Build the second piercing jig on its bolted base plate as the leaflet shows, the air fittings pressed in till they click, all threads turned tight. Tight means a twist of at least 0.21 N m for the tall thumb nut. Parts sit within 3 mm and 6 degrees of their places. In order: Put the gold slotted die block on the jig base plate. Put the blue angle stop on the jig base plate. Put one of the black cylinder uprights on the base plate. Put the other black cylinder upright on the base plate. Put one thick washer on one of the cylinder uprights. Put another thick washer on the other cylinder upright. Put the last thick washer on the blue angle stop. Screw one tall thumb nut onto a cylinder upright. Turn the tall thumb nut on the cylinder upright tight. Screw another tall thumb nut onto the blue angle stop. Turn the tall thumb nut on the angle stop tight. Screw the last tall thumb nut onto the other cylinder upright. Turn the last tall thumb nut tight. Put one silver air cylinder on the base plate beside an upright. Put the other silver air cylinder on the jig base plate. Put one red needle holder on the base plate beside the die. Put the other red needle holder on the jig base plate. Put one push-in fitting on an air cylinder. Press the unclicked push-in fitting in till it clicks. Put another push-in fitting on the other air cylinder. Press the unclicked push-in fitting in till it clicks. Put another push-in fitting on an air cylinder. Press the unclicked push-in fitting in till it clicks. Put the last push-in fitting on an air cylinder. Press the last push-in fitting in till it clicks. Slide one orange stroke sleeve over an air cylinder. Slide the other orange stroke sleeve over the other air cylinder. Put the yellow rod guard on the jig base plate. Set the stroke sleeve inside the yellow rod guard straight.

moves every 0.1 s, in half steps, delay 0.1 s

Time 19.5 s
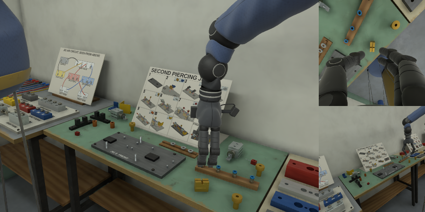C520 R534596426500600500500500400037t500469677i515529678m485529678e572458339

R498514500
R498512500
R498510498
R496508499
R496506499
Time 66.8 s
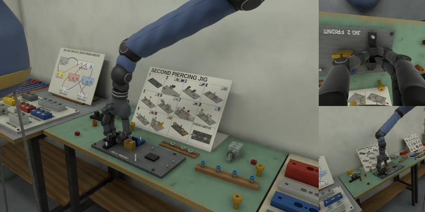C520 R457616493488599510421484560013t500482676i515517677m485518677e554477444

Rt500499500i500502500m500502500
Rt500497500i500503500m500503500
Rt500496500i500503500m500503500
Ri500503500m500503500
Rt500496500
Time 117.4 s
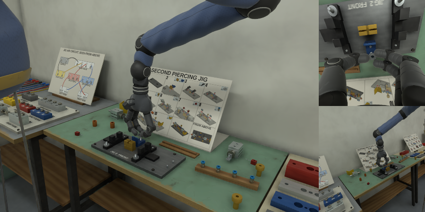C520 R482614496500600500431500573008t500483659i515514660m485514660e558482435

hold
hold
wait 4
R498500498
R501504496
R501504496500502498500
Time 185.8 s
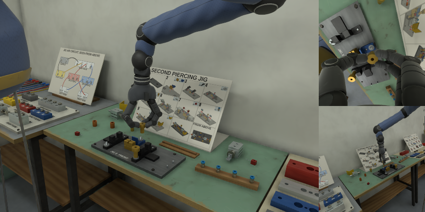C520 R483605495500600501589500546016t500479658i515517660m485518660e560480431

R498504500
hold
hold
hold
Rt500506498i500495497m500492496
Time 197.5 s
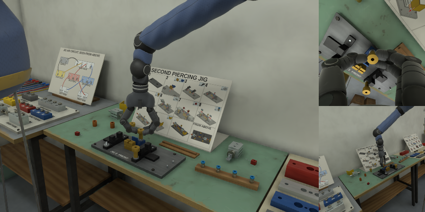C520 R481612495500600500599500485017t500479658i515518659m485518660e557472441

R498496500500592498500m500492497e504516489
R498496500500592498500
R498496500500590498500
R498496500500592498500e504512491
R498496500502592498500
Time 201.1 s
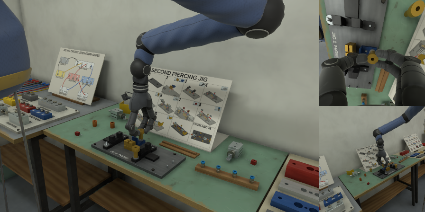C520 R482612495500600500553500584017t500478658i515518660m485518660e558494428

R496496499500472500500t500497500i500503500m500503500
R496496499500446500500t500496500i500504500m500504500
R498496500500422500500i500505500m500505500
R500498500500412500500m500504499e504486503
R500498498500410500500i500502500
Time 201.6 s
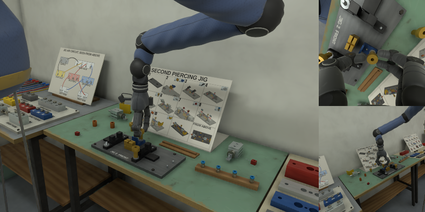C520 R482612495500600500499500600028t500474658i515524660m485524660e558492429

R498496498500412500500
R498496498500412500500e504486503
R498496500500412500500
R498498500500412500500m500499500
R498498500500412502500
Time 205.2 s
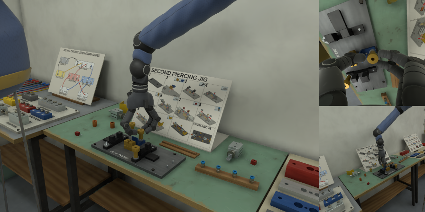C520 R481612495500600500583499556029t500473659i515525660m485524660e556467443

R496498499500506500500t500504500i500495500m500495500
R496496497500510500500t500499500i500495500m500495500
R498496500500528500500t500498500i500495500m500499500
R498498500500548500500t500500499i500499499m500499499
R496498497500568498500t500505498i500498498m500496498
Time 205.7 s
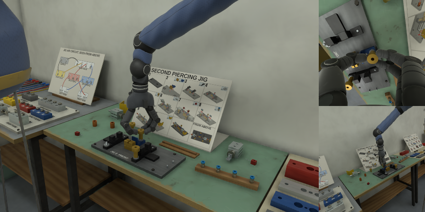C520 R481612495500600500589500545020t500476659i515518661m485520661e556468443

R496496497500584498500t500508497i500495497m500493497
R496496499500592500500t500508497i500494497m500493497e504516489
R498496500500592500500t500508497i500492497m500492497
R498496500500592498500m500492497
R498496498500592498500
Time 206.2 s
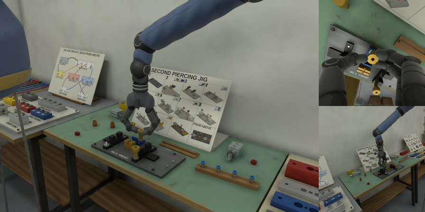C520 R481612496500600499595500469016t500479658i515517660m485519660e557473440

R496496497500592498500e505518487
R496496497500592498500t500508496
R496496497502592498500e505514487
R496496497502592498500
R496496497500592498500
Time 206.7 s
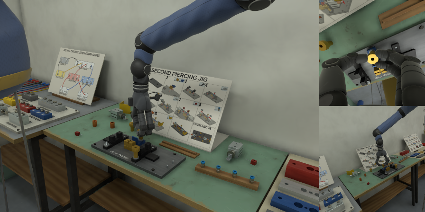C520 R482612496500600500526500404016t500479658i515517660m485518660e558478436

R496496497500592498500e501514492
R496496497500592498500
R496496497500592500500
R496496497500592500500
R496496497500592498500e501512492
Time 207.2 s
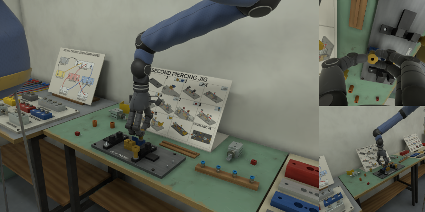C520 R482612496500600500449500414016t500479658i515516660m485518660e558482434

R494496499500592498500
R494496499500592498500
R494496499500592498500e501512492
R494496499500592498500
R494496499500592500500
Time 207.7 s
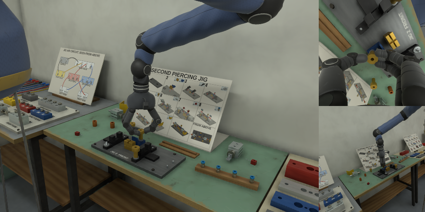C520 R482612495500600500401500486016t500479658i515516660m485518660e558485432

R496496499500592500500e502512488
R496496499500592498500
R494496499500592498500
R496496499500592498500e501512492
R496496499500592498500
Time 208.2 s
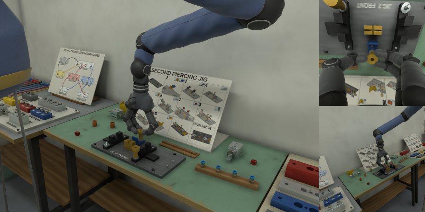C520 R482612495500600500427500569016t500478658i515516660m485517660e558489430

R494496499500592498500
R496496499502592500500e500510490
R496496499502592500500
R496496499500590498500
R496496499500580498500
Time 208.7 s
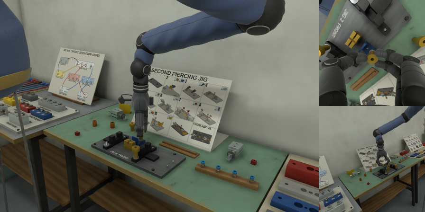C520 R482612495500600500508500600016t500479658i515516660m485518660e558493428

R496496499500564500500e501506494
R496496499500538500500
hold
hold
hold
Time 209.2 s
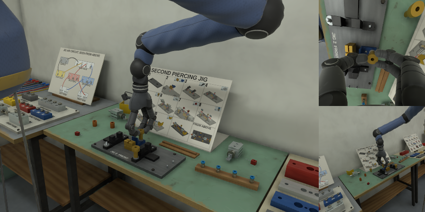C520 R482612495500600500554500584016t500479658i515516660m485518660e558494428

Rt500504498i500497498m500496498
R496496497500496500500t500499500i500499500m500499500
R496496497500486500500t500498500i500501500m500501500
R496496497500472500500t500497500i500502500m500502500
R498496498500446500500t500497500i500503500m500504500
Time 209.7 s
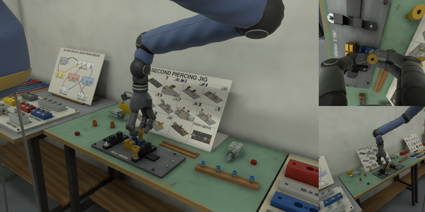C520 R481612495500600500547500588019t500477659i515518661m485519661e558494428

R498496500500422500500t500496500i500507499m500505499e504488503
R498496500500412500500t500498500i500507499m500505499
R500498498500412500500i500504500m500503500
R500498498500412500500m500501500e504486501
R500496500500412500500
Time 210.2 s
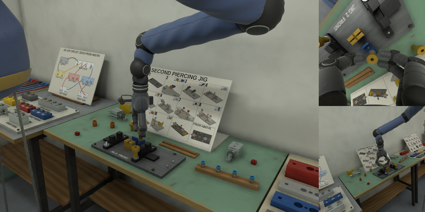C520 R482612495500600500465500594029t500473658i515525660m485525660e558491429

R498496500500412500500
R498498498500412500500e502488502
R498498500500412500500
R498496502500412500500
R498498500500412500500e501486506
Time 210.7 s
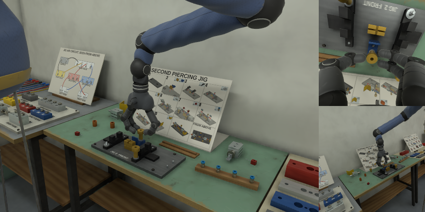C520 R482612495501600500410500543029t500473658i515525660m485525660e558488431

R498498500500412500500
R498496500500412500500
R498496500500412500500
R496496499500412500500e501484506
R496498499498412500500
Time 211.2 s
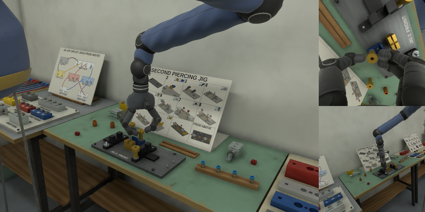C520 R482612496501600500409501459029t500474658i515525660m485525660e558485432

R498496500498412500500
R498498498500412502500
R496496499500412502500e504482503
R496496499500412500500
R496496499500412500500
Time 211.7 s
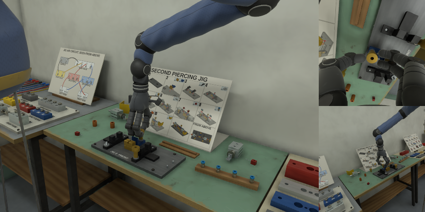C520 R482612496500600500472500404029t500474658i515525660m485525660e558481435

R498498500500412500500
R498496500500412500500e501484506
R496496497500412500500
R496498497500412500500
R496496499500412502500e499484506
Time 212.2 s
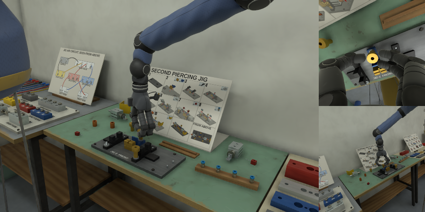C520 R481612496501600500554499416029t500474658i515525660m485525660e557477438

R496496497500410502500
R496498497500410500500
R497498495500412500500e499484508
R496496497500412500500
R498496498500412500500
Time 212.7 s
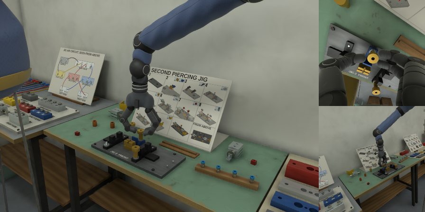C520 R481612495501600500599499487029t500474658i515525660m485525660e557472441

R500496498500414502500
R498498498500424502500e499484504
R498498498500438500500
R498496498500464500500
hold
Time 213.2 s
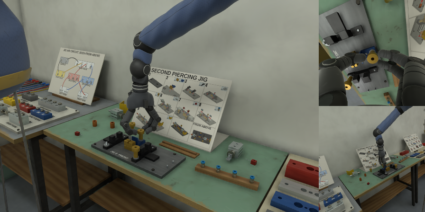C520 R481612495500600500583500555029t500474658i515525660m485525660e556468443

hold
hold
Rt500505500i500495500m500495500
R496498499500502498500
R496498499500506498500t500505500i500495500m500495500
R498498500500512500500i500495500m500495500
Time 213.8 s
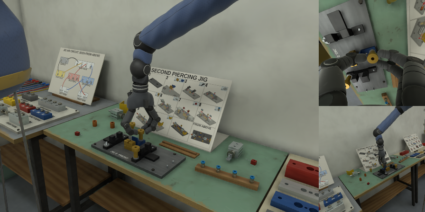C520 R481612495500600500583500555022t500477658i515522660m485522660e556468443

R498496500500528500500t500497500i500495500m500499500
R498496500500548500500t500501499i500498499m500498499
R498498500500570500500t500505497i500497498m500496498
R496498497500586498500t500508496i500495496m500493496e504516491
R496498497500590498500
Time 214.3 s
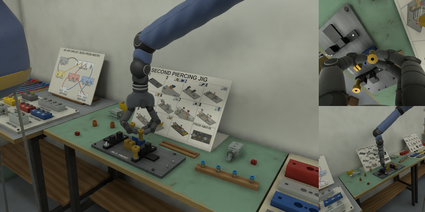C520 R481612496500600500598500520018t500478658i515518660m485520660e557470441

R496496497500590500500t500508497i500492497m500491497
R498496498500592500500m500492497e505516487
R496496497500592498500
R496496497500592498500i500493497
R496496497500592498500
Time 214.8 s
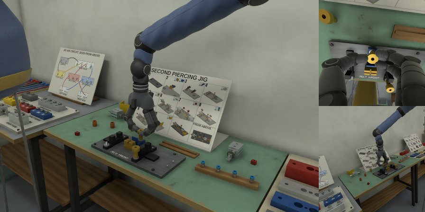C520 R482612496500600500578500437016t500479658i515518660m485519660e557475439

R496496497500592498500e502516490
R496496497500592498500
R496496497500592498500
R496496497500592498500e504514489
R494496497500592498500
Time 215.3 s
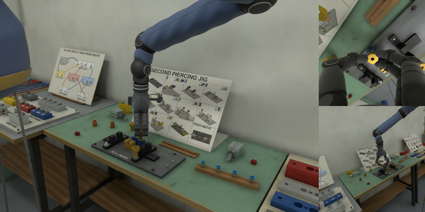C520 R482612496500600500499500400016t500479658i515517660m485518660e558480436

R494496497500592498500
R494496497500592498500e504512489
R494496497500592498500
R494496497500592498500
R494496497500592500500e502514488
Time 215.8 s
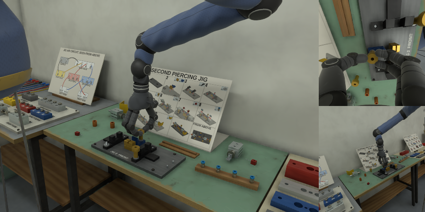C520 R482612495500600500421500438016t500479658i515517660m485518660e558483434

R494496499500592500500
R494496499500590498500
R494496499500590498500e501512492
R494496499500592498500
R494496499500592498500
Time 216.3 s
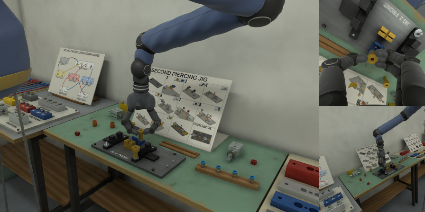C520 R482612495500600500402500522016t500479658i515517660m485518660e558487431

R494496499502592500500e502508490
R494496499502592500500
R496496499500592500500
R496496499500592500500
R494496499500592498500
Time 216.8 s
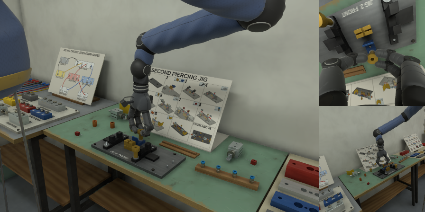C520 R482612495500600500456500590016t500479658i515517660m485518660e559491429

R496496499500592498500e499508496
R496496499500590500500
R496496499500580500500e503484505
R496494499500564498500
R496494499500536498500e502492502
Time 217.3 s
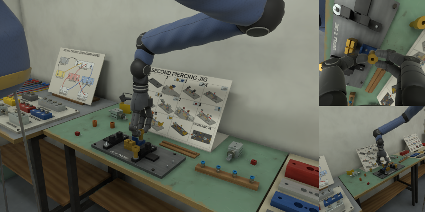C520 R482612495500600500539500592016t500479658i515517660m485519660e558492429

R496494499500512500500
hold
hold
Rt500504498i500497498m500496498
R496496497500496500500t500499500i500499500m500499500
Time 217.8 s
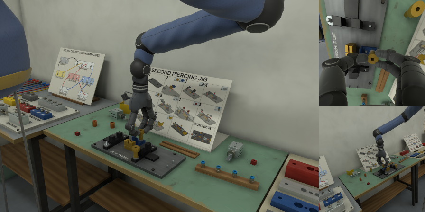C520 R481612495500600500554500584016t500479658i515517660m485519660e558491430

R496496497500486500500t500498500i500501500m500501500
R498496498500472500500t500497500i500502500m500503500
R498496498500448500500t500497500i500503500m500504500
R498496498502424500500t500496500i500506500m500505500e502488502
R498498498502412500500t500498500i500505499
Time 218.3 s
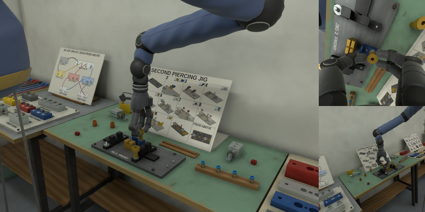C520 R481612495500600500525500597024t500475658i515520661m485523661e558490430

R500498498500410500500m500501499
R500498500500412500500e501484506
R498498500500412500500
R498496500500412500500
R498496500500412500500
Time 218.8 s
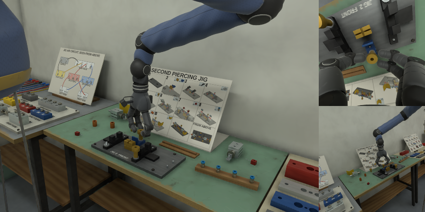C520 R482612495500600500442500582028t500474658i515525660m485524660e559486432

R498496500500412500500e501484506
R498498500500412500500
R498496500500412500500
R498496498498412500500
R498498500500410500500e501484506
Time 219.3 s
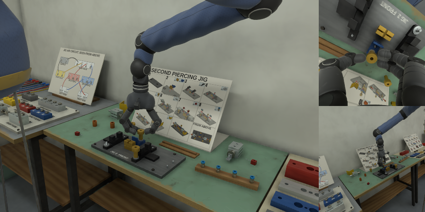C520 R482612495500600500400500510028t500474658i515525660m485524660e558483434

R498498502500412500500
R498496500500412500500
R498496500500412500500e501486504
R498496500500412500500
R496496499500412500500
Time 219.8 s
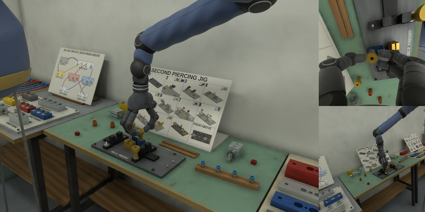C520 R482612496501600500428500431028t500474658i515525660m485524660e558479436

R496498497500412500500e499484508
R496498499500412500500
R496496499500412500500
R496496499500412502500e499484506
R496496497500410502500
